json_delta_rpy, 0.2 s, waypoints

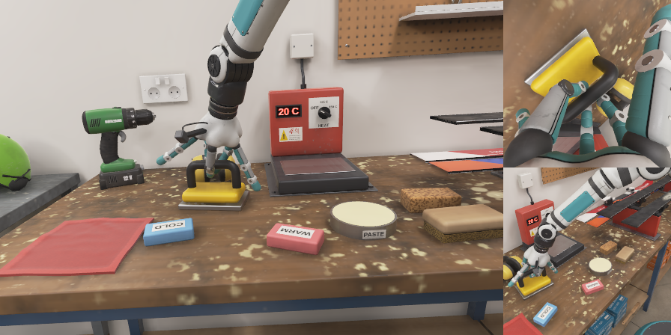R 839 -96 82, 42 -5 -90, 54 -79 30, 4, tips 0 -10 147, 111 -36 131, 7 8 148, -6 8 148, -111 -36 131. Camera 260 342 288, 69 -67 -28, -71 -70 -6

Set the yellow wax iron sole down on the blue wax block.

{"arm": {"position": {"x": 0.0, "y": -0.4, "z": -0.1}, "rotation": {"roll": 0.0, "pitch": 0.1, "yaw": 0.0}, "grip": 0.00, "thumb": {"thumb_x": 0.0, "thumb_y": 9.1, "thumb_z": -4.5}, "index": {"index_x": 0.9, "index_y": -0.8, "index_z": -0.9}, "middle": {"middle_x": -5.0, "middle_y": -5.3, "middle_z": -4.4}, "ring": {"ring_x": 6.3, "ring_y": -7.4, "ring_z": -2.9}, "little": {"little_x": -0.9, "little_y": -0.8, "little_z": -0.9}}}
